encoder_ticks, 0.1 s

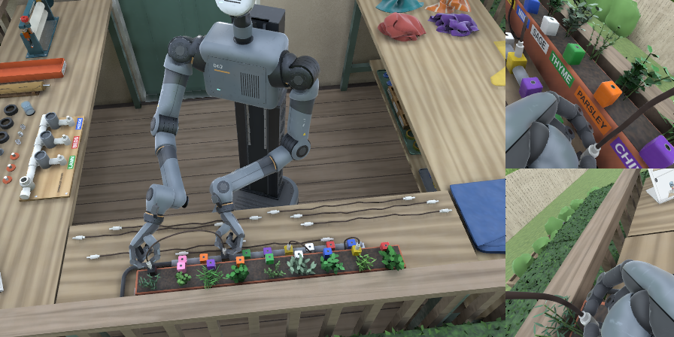R joints 38 13 -32 70 -8 -50 131, 780 -69 139, 62 60 -50, 57 -79 -24, 0, tips 16 36 107, 25 58 110, 6 45 63, -14 43 57. L joints 13 7 -38 85 -43 -76 163, 629 119 62, 86 -17 -49, -5 -97 24, 0, tips 17 -35 107, 25 -57 109, 6 -45 63, -14 -43 56. Torso joints 734. Base. Camera 1218 467 1412, -56 -22 -80, -33 94 -3
2476,2196,1679,2844,1959,1483,3534,0,16,36,107,25,58,110,6,45,63,-14,43,57,2200,2126,1619,3013,1560,1188,3907,0,17,-35,107,25,-57,109,6,-45,63,-14,-43,56,734,0,0,2048

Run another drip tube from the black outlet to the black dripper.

2476,2196,1680,2840,1959,1486,3534,0,19,44,103,24,48,104,6,45,63,-13,42,56,2200,2126,1619,3010,1560,1189,3909,0,19,-42,105,24,-47,103,6,-45,63,-13,-43,56,734,0,0,2048
